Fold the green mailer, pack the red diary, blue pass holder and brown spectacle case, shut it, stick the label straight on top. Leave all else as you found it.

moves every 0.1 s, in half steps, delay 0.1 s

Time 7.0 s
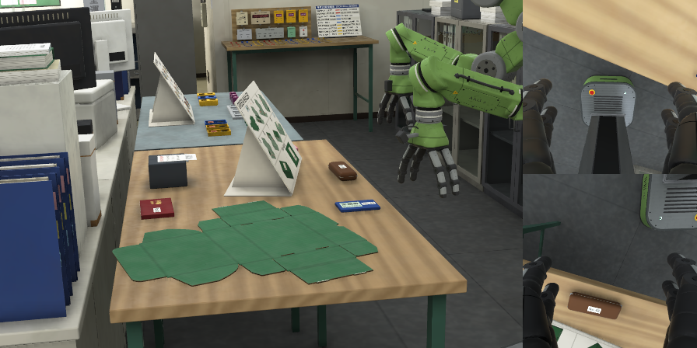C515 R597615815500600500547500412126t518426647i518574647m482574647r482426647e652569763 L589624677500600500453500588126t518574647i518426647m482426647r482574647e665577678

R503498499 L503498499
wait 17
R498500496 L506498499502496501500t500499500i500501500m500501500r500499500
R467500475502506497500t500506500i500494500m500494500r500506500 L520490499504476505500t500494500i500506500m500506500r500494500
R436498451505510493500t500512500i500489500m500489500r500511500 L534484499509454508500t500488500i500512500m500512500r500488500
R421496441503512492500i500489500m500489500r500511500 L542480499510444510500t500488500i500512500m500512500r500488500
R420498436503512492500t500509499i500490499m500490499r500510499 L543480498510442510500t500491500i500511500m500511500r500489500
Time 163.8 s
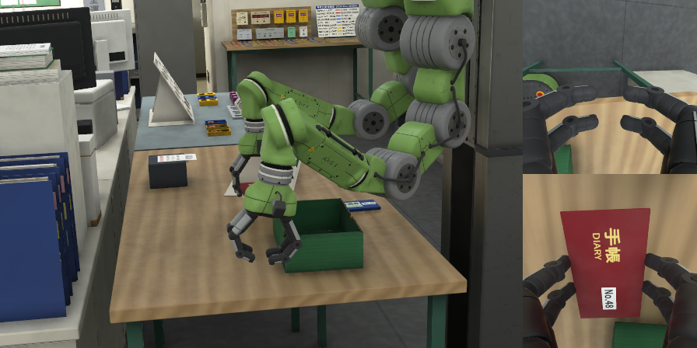C515 R490634716498600500598501518080t518450647i518546647m482546647r482450647e561596734 L491626571479598497403479487024t519520631i518480631m482480631r482520631e557600616

hold
hold
B493500500
B481500499
B468501499
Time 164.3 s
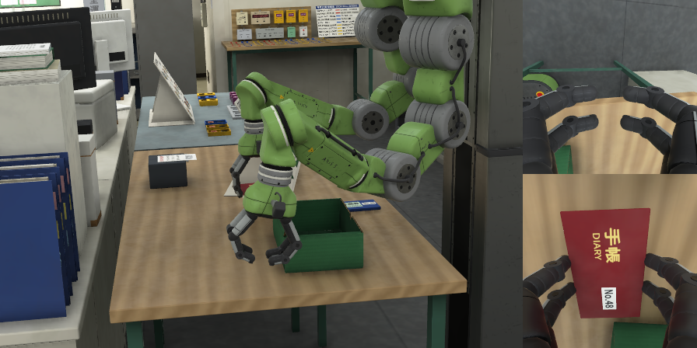C515 R491635716500600500598500518080t518450647i518546647m482546647r482450647e562595734 L492627571480598497403480487024t519520631i518480631m482480631r482520631e558600616

B457501498
B447501498
B440502498
B437502498
R500500500 B437502497
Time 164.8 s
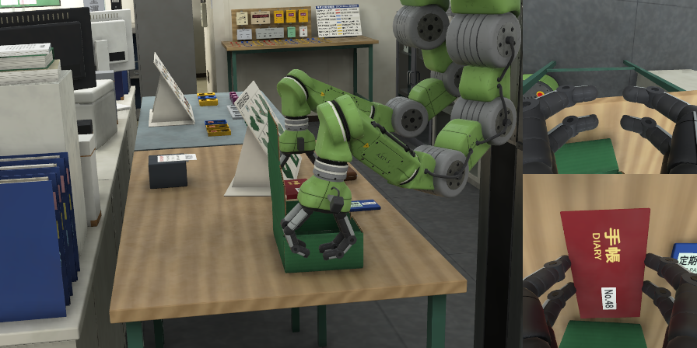C515 R519634720500600500598500518080t518450647i518546647m482546647r482450647e587595737 L519626574479598497403479488024t519520631i518480631m482480631r482520631e582600619

B440501497
B446501498
B455501499
B466501499
B478501499
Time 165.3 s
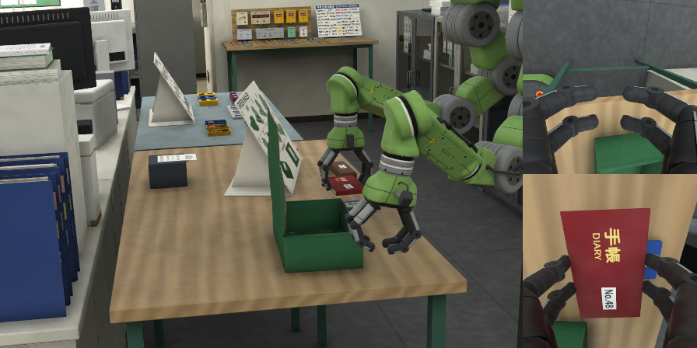C515 R548634723499600500599501517080t518450647i518546647m482546647r482450647e617595740 L547626578479598497403479489024t519520631i518480631m482480631r482520631e611600622

B490501499
B497507499
B497520497
B494534495
B491544494
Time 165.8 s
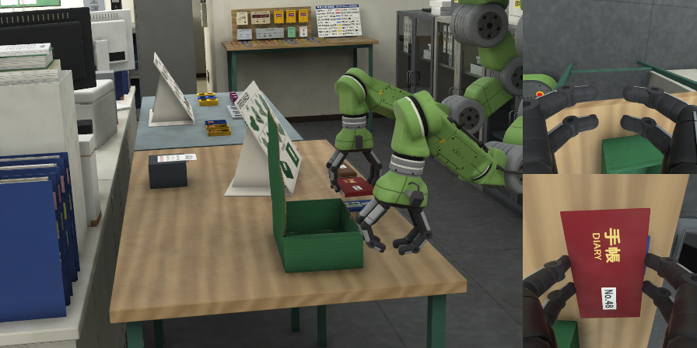C515 R552635721500600499599500516080t518450647i518546647m482546647r482450647e624595737 L550626575480598496403480490024t519520631i518480631m482480631r482520631e617600619

B489550494
B488552493
B489549493
B491542494
B494531495
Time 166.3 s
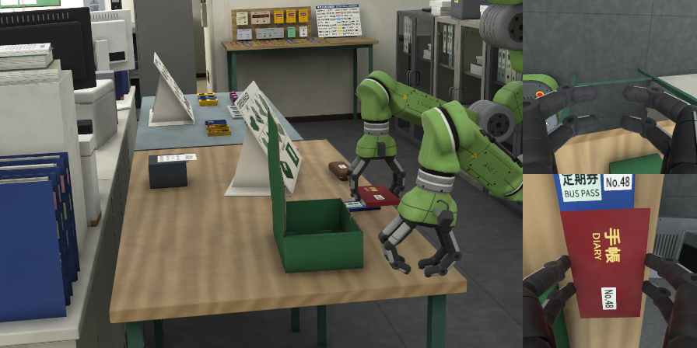C515 R563634695500600501599500514080t518450647i518546647m482546647r482450647e634595713 L557627550479598498403479492024t519520631i518480631m482480631r482520631e624600595

B497518497
hold
hold
hold
hold
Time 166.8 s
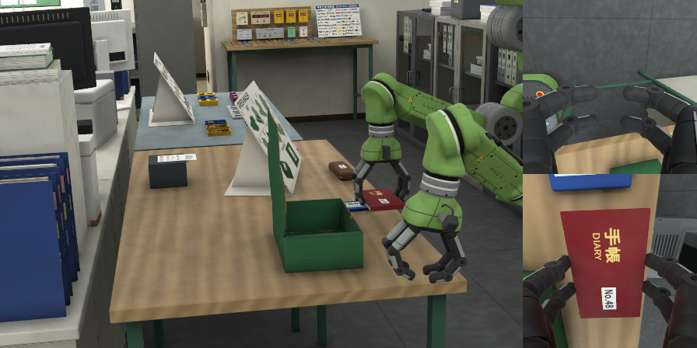C515 R564635691500600500599500513080t518450647i518546647m482546647r482450647e636595704 L557626546479598498402479493024t519520631i518480631m482480631r482520631e626600587

hold
hold
hold
hold
hold
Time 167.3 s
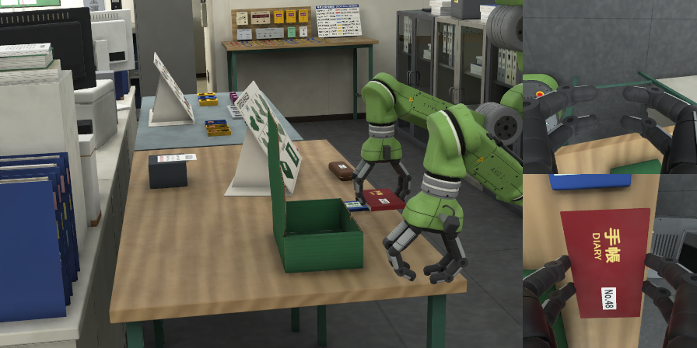C515 R564634690500600500599500513080t518450647i518546647m482546647r482450647e637595704 L557627545479598498402479492024t519520631i518480631m482480631r482520631e626600587

R494460491497522512500e504492501
R483424476494546523500e499488494
R470432462496558517500e474486489
R457464456498560503500e444484479
R446484451496560495500e430474474 Le500502500
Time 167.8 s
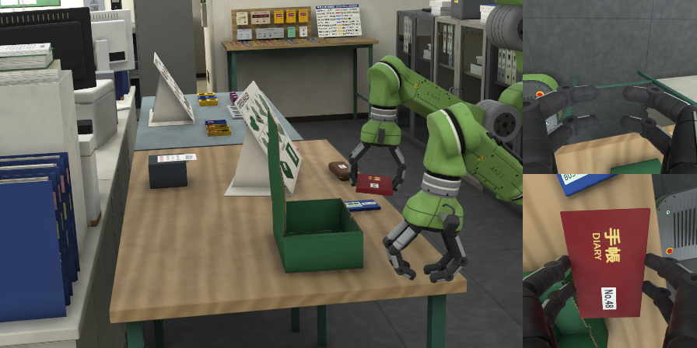C515 R559623684489599500597511479080t518450647i518546647m482546647r482450647e635593703 L558626545479598498402479492024t519520631i518480631m482480631r482520631e626600587

R440492449496562492500e426468471 Le498504499
R440494449496562492500e427466469 Le498504499
R443496449496562492500e427466469 Le498504499
R444496444495562494500e426472466
R443498442495562497500e428476463
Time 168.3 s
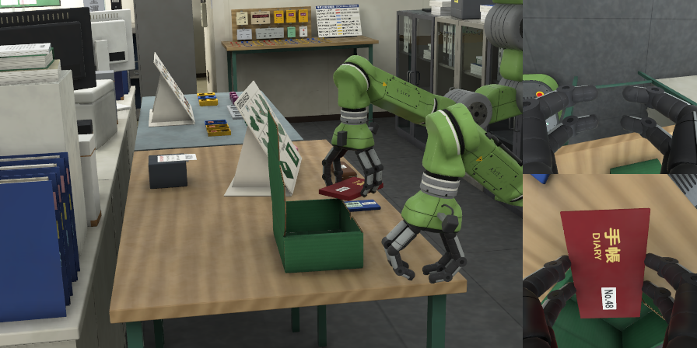C515 R543622670498600501570502429080t518450647i518546647m482546647r482450647e615585695 L557626545479598498402479493024t519520631i518480631m482480631r482520631e625601587

R442500436497562498500e434480462
R440504432497564501500 Le502492501
R439504429498564503500
R446502434498558503500
R468502459498536503500
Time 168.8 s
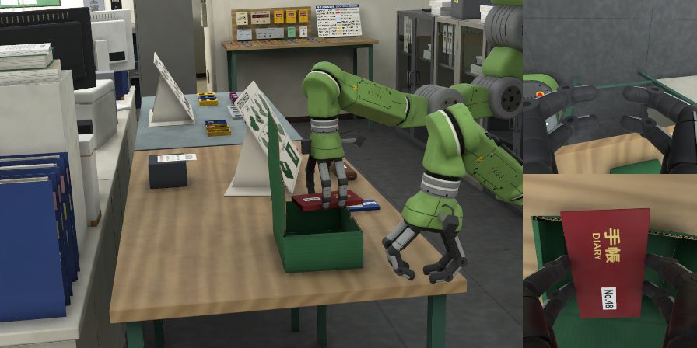C515 R527622651501600501518501402080t518450647i518546647m482546647r482450647e596580684 L557626545479598498402479492024t519520631i518480631m482480631r482520631e626600587

hold
hold
hold
hold
hold
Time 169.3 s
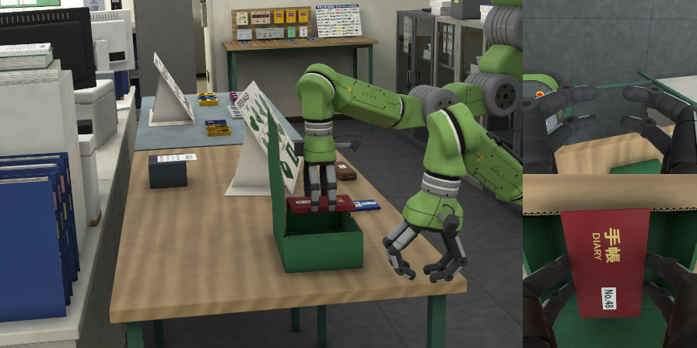C515 R524623648500600500508500400080t518450647i518546647m482546647r482450647e592579680 L557626545479598498402479492024t519520631i518480631m482480631r482520631e626600587

R486516503
R472534505
R478546504500502500500
R491552503
R499556504
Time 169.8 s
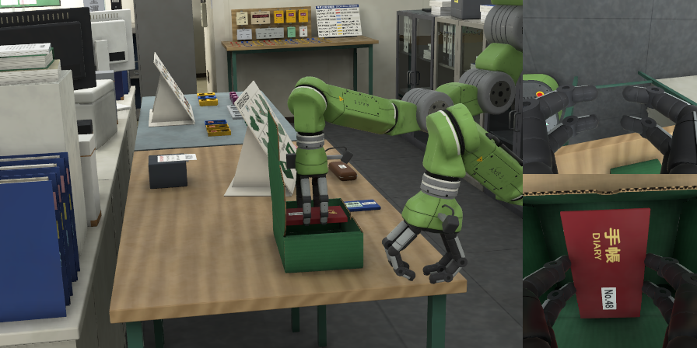C515 R520629648500600500507500400080t518450647i518546647m482546647r482450647e589581680 L557627545479598498402479492024t519520631i518480631m482480631r482520631e626600587

R502556504
R503550502
R503542502
R503532502
R502524501t500508500i500485499m500485499r500520499
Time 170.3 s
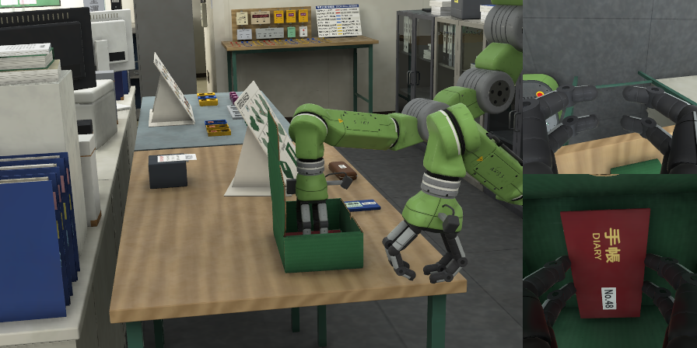C515 R520645648500600500507500400080t518450647i518546647m482546647r482450647e590587680 L557626545479598498402479492024t519520631i518480631m482480631r482520631e626600587

R501510503t500503500i500495500m500495500r500507500
Rt500499500i500501500m500501500r500499500
R503500502t500498500i500501500m500501500r500499500
Rt500498500i500502500m500502500r500498500
Rt500498500i500502500m500502500r500498500
Rt500495500i500508500m500507500r500495500
Rt500496500i500510500m500508500r500495500
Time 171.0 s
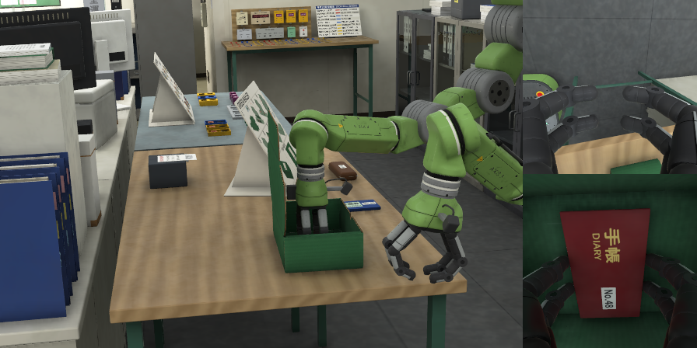C515 R520647648500600500507500400084t518447647i518548647m482548647r482448647e590588680 L557626545479598498402479492024t519520631i518480631m482480631r482520631e626600587

Rt500498500i500511500m500508500r500497500
Rm500503500r500500499
Ri500505500r500501500
Ri500500499
Ri500497500
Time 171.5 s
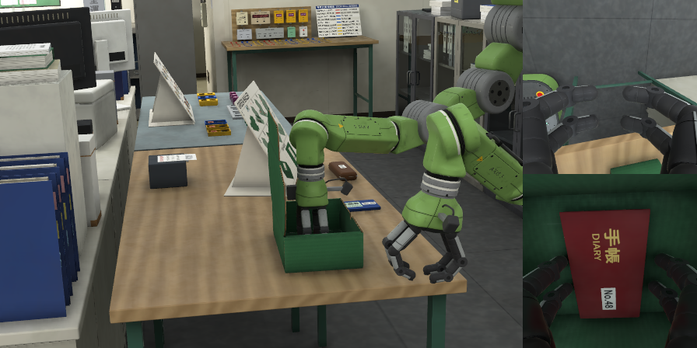C515 R520647648500600500507500400099t518444647i518559647m482556647r482444646e590588680 L557626545479598498402479492024t519520631i518480631m482480631r482520631e626600587

Rt500500499
hold
R503492502t500497500i500502500m500503500r500496500
R503456502t500491500i500508500m500510499r500491500
R505418503t500488501i500514500m500515500r500486500
R508402506500498500500m500512500
R515408513500494500500t500493500r500493500
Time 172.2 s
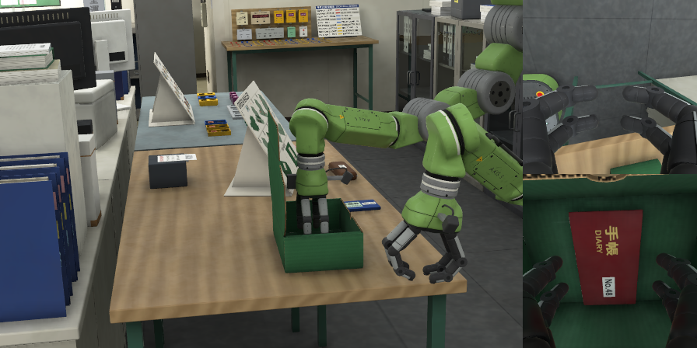C515 R520641648500600500507500400106t518438647i518561647m482561647r482439647e590586680 L557627545479598498402479492024t519520631i518480631m482480631r482520631e626600587

R523428530502482501500
R527454553502470501500
R534478574503458502500
R538492589503450502500
R541500596503444502500
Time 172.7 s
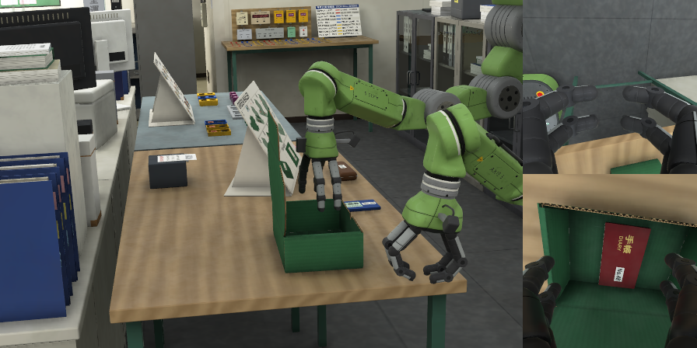C515 R525622658497600500528501404126t518429647i518571647m482571647r482429647e596583686 L557627545479598498402479492024t519520631i518480631m482480631r482520631e626600587

R541502596505444503500e556502548 Le498502499
R541502596505444503500
R542504594503444502500
R542508594504442501500
R541510592506442499500
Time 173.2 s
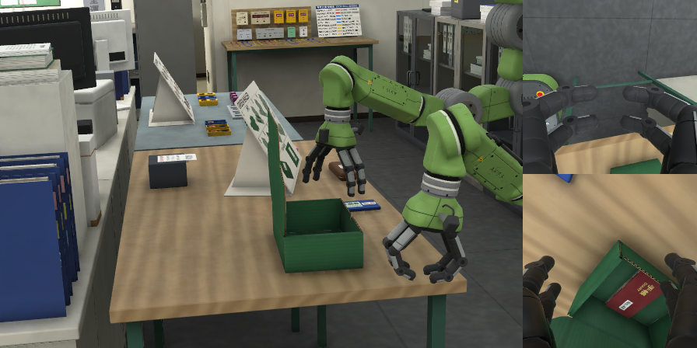C515 R536623683492600499572505430126t518429647i518571647m482571647r482429647e612585699 L557627545479598498402479492024t519520631i518480631m482480631r482520631e626601587

R543514590504442498500e538508529
R544520588503442495500e533516525
R544522588505442493500e529514522
R545524587505442493500e525510520
R545524587505442493500e523508516
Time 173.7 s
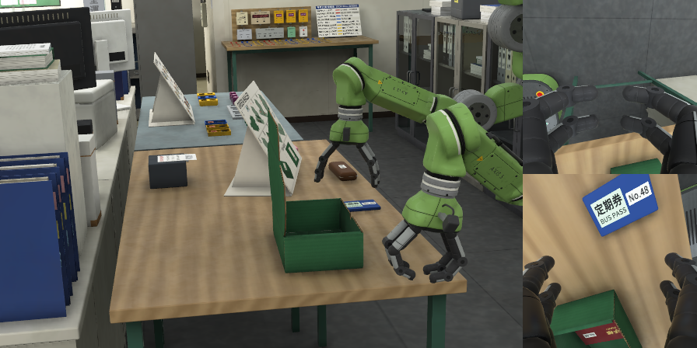C515 R546627707495600498597505478126t518429647i518571647m482571647r482429647e623588707 L557626545479598498402479493024t519520631i518480631m482480631r482520631e625601587

R543522578505444493500e520506514
R528512548503466495500e509502508
R510504517502488497500
hold
hold
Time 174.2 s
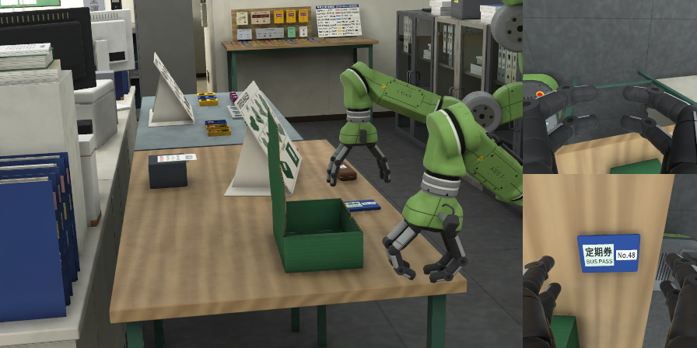C515 R554632723500600499599500515126t518429647i518571647m482571647r482429647e628589710 L557626545479598498402479492024t519520631i518480631m482480631r482520631e625601587

hold
hold
R502532501
R499562502
R499564502
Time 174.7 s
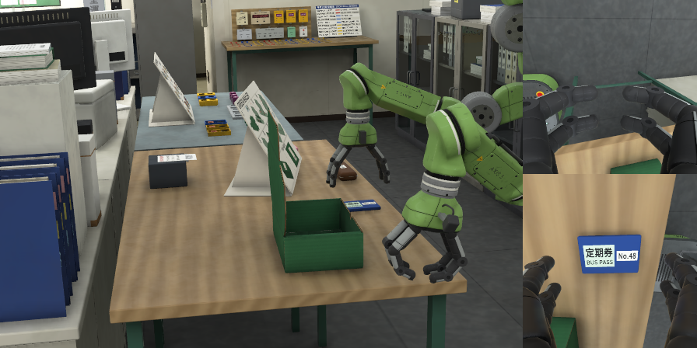C515 R554634723500600500599500515126t518429647i518571647m482571647r482429647e628590710 L557626545479598498402479493024t519520631i518480631m482480631r482520631e625601587

R500550500
R503540499
R503532499
R502518501
hold
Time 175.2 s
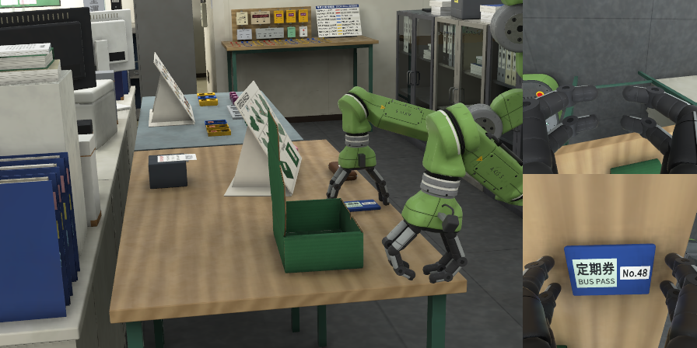C515 R554648723500600500599500515126t518429647i518571647m482571647r482429647e629597709 L557626545479598498402479493024t519520631i518480631m482480631r482520631e625601587

hold
Rt500503500i500497500m500497500r500503500
Rt500509500i500492500m500492500r500508500
Rt500512500i500488500m500488500r500512500
Rt500510500i500488500m500488500r500511500
Rt500508500i500495500m500495500r500504500
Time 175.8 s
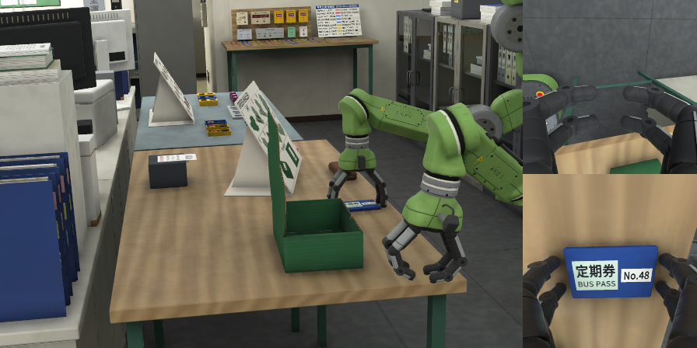C515 R554648723500600500599500515108t518438647i518562647m482563647r482438647e629598709 L557626545479598498402479493024t519520631i518480631m482480631r482520631e625601587

Rt500505500i500495500m500495500r500505500
Rt500496501i500495501m500495501r500505501
Rt500502502i500485502m500485502r500515502
Rt500510502i500476501m500476501r500524501
Rt500513502i500474501m500474501r500526501
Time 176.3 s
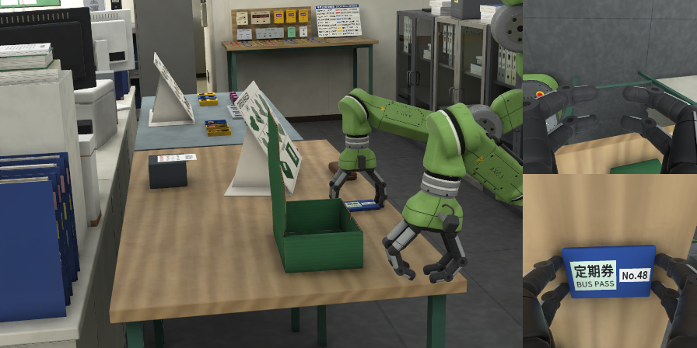C515 R554648723500600500599500515102t518440648i518558647m482558647r482441647e629598709 L557626545479598498402479493024t519520631i518480631m482480631r482520631e625601587

Rt500512501
Rr500527500
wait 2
R501476498499502502500r500526500
R498448492499508502500
R488430472498520506500
R481430453497534508500
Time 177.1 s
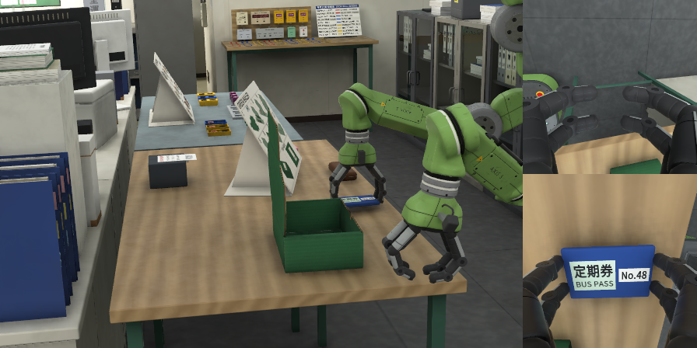C515 R554645722500600500599500513100t518441648i518556647m482557647r482441647e628596709 L557626545479598498402479493024t519520631i518480631m482480631r482520631e625601587

R473432440497544508500
R469436432497550508500
R466446426495552507500
R466460423496552502500e463476480 Le498502499
R464474417497554498500e455470474
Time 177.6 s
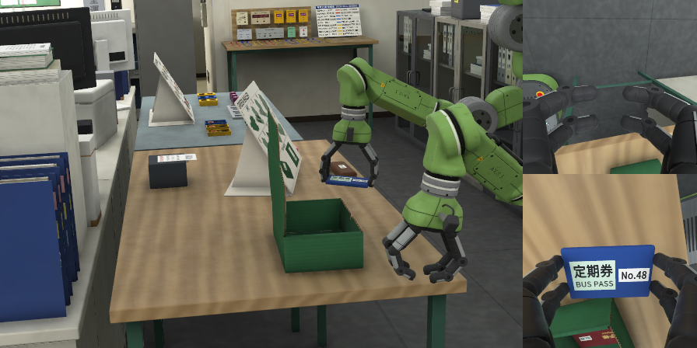C515 R546626705492600499596507472100t518440648i518556647m482556647r482441647e623591706 L557626545479598498402479492024t519520631i518480631m482480631r482520631e625601587

R463484412498556496500e450470470 Le498502499
R463492409496556495500e446474465
R461496408496556495500e441474462 Le498502499
R461498408496556495500e439482458
R462498406496556495500 Le500494500
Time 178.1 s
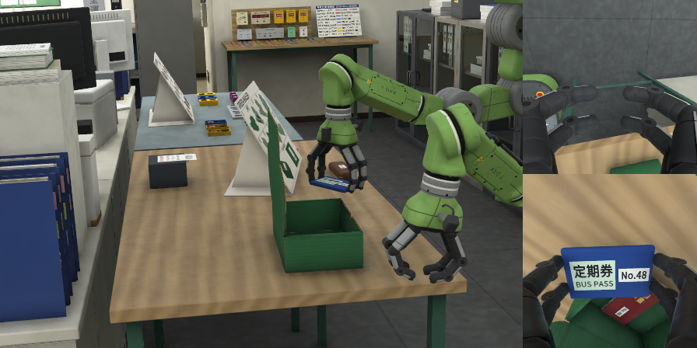C515 R536622681497600501569503428100t518440648i518556647m482556647r482441647e609583697 L557626545479598498402479493024t519520631i518480631m482480631r482520631e625601587

R462500406497556498500
R464502407497558501500
R467504407496558502500
R467502414498554503500
R480502448499534502500
